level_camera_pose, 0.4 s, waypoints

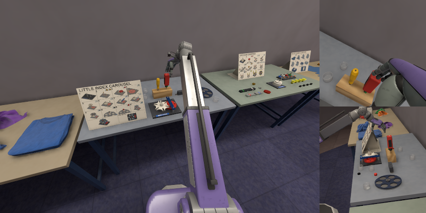R 70 367 813, -23 97 -9, -23 3 97, 80, tips 15 0 122, 21 94 122, 4 95 123, -12 96 120, -28 95 102. Base. Camera 644, 0 67 74, 100 0 0
R517592453477597491477503597080t500500500i500500500m500500500r500500500l500500500 B500500500

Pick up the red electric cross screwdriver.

R517592454476597491477503597080r499500500 B583503501
